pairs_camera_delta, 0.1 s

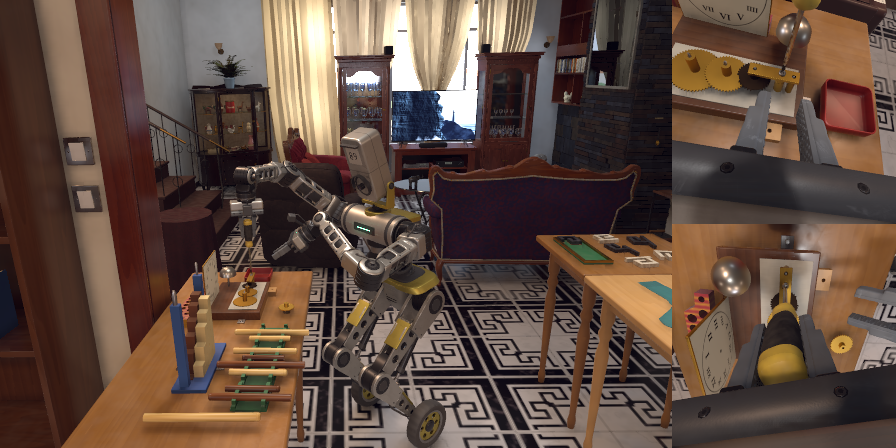R -312 34 1750, 1 96 29, 97 -8 25, 29. L -213 108 1770, -81 56 19, 2 -30 95, 25. Base. Camera 1553, -2 -96 -29

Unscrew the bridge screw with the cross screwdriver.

R: position x=+1 y=+6 z=+2 rotation rx=+0.0 ry=-1.9 rz=-0.6 grip=-10 | L: position x=+0 y=+0 z=+0
